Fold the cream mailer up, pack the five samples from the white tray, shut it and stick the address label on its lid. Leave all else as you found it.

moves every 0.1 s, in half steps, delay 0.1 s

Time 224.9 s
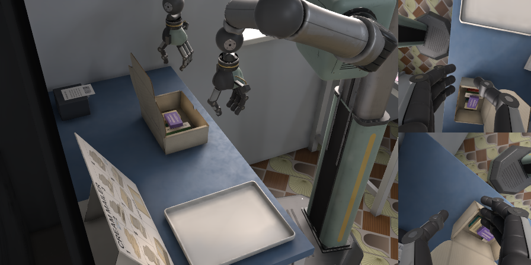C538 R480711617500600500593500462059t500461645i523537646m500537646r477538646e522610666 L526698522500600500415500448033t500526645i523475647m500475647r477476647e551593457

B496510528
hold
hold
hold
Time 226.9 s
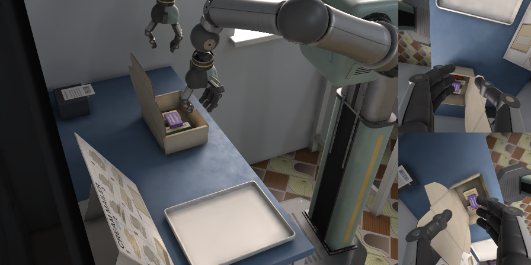C538 R470676593491600497599510512044t500468645i523529647m500530647r477530647e521589649 L496687521492599512413499450036t500528645i523474647m500474647r477475647e551594462

R434476420499466507500t500503500i500498500m500497500r500497500 L414510517509506509500
R433478418499468507500t500509498i500494499m500494499r500494499 L415524519509508509500e467532543
R438480424499470507500t500500501i500499500m500499500r500499500 L423530517508506507500
R463486449498480505500i500501500m500501500r500501500 L455520509506504506500
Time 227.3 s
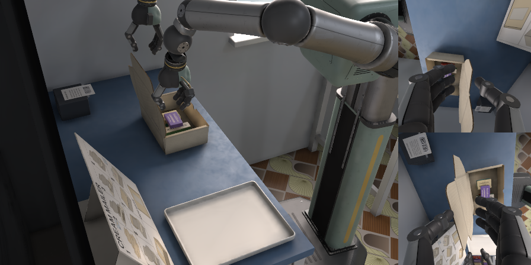C538 R454670575487599495592514536035t500473644i523526646m500526646r477526646e515587630 L476691525489598519411498455036t500528645i523474647m500474647r477475647e544600471

L488506502
R504496500499500503500t500498500
L507496501
hold
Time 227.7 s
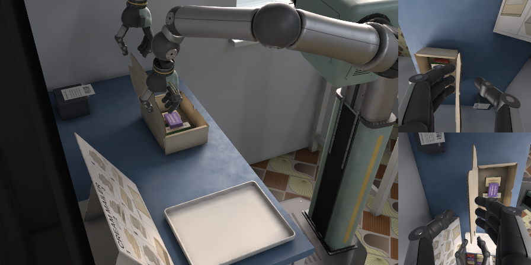C538 R451669571486599493590515541039t500471645i523527646m500527647r477528647e515587628 L472693526487597520410497456036t500528645i523474647m500474647r477475647e544601471

hold
R501500497 L501502497
R503500496 L501500497
hold
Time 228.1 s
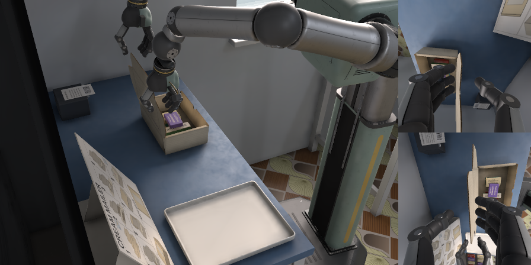C538 R451670571486599493590515541039t500471645i523528646m500528647r477528647e515587628 L472693526487597520410497456036t500528645i523474647m500474647r477475647e544601471

hold
hold
hold
R504520500 L504500498
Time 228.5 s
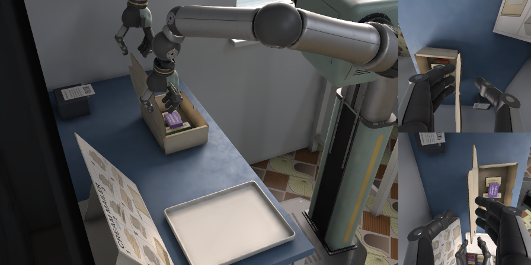C538 R451670571486599493590516541039t500471645i523528646m500528647r477528647e515587628 L472693526487597520410497456036t500528645i523474647m500474647r477475647e544601471

R507542501
R510552501
R507544501t500501500i500499500m500498500r500498500
R506526499t500505500i500495500m500495500r500495500
